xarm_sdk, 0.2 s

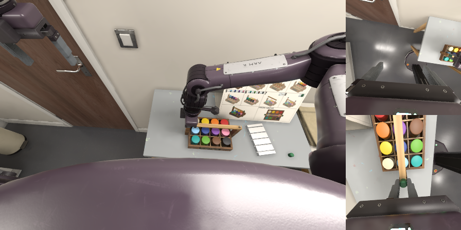R 386 -75 137, 0 0 -100, -100 6 0, 19. L 420 334 472, 0 0 -100, 0 -100 0, 110. Base. Head 0 62. Camera 118 2 727, 47 0 -88, 0 -100 0
right.set_servo_cartesian([386.4, -74.5, 136.7, -179.8, -0.2, -93.7])
right.set_gripper_position(146)
left.set_servo_cartesian([420.5, 334.3, 471.7, 179.9, 0.1, 0.0])
left.set_gripper_position(850)
base.move(0.0, 0.0, 0.0)
head.move(0.0, 62.0)

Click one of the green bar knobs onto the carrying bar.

right.set_servo_cartesian([387.1, -75.5, 137.9, -179.8, -0.3, -93.8])
right.set_gripper_position(0)
left.set_servo_cartesian([421.3, 334.1, 472.0, 180.0, 0.1, 0.0])
base.move(0.0, -0.1, 0.0)
head.move(0.1, 62.0)
